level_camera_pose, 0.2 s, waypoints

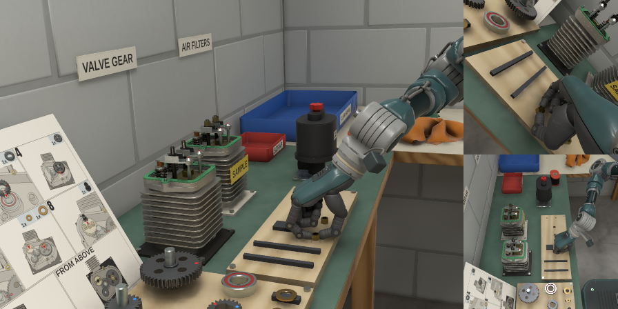R 127 409 852, 0 100 0, -99 0 10, 2, tips 18 34 105, 19 58 107, 7 44 71, -10 40 63, -21 39 57. Base. Camera 1240, -1 28 96, 100 5 0
R532602463500600500401500510002t500500500i500500500m500500500r500500500l500500500 B500500500

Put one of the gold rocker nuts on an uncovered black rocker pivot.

R532602463500600500401500510000t500502499i500496499m500500498r500500498l501501497
